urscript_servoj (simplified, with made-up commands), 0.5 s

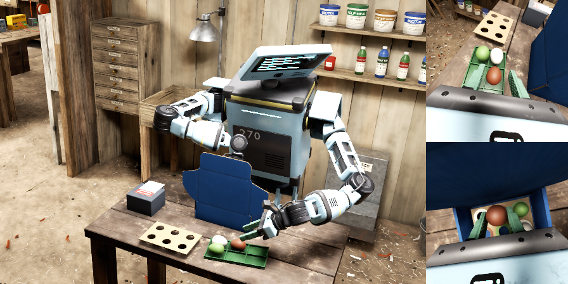R joints 108 18 -102 123 -121 87 109, 403 -26 118, 45 0 -89, -1 -100 -1, 41. L joints 68 38 -58 82 -73 55 -60, 559 108 82, 14 -83 -55, -99 -17 0, 52. Torso joints 480. Base. Camera 1866 527 1032, -84 -36 -40, -41 91 4
right: servoj([1.8791, 0.3098, -1.7829, 2.1419, -2.1141, 1.5194, 1.8998])
right: rq_move(160)
left: servoj([1.1893, 0.6578, -1.0078, 1.4257, -1.2781, 0.9624, -1.0496])
left: rq_move(135)
set_torso([0.480])
set_base([0.000, 0.000, 0.0000])

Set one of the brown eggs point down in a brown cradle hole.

right: servoj([1.8566, 0.3072, -1.8018, 2.1342, -2.1458, 1.5098, 1.9052])
right: rq_move(166)
left: servoj([1.1790, 0.6371, -1.0180, 1.4143, -1.2950, 0.9377, -1.0471])
set_base([0.000, 0.000, -0.0002])
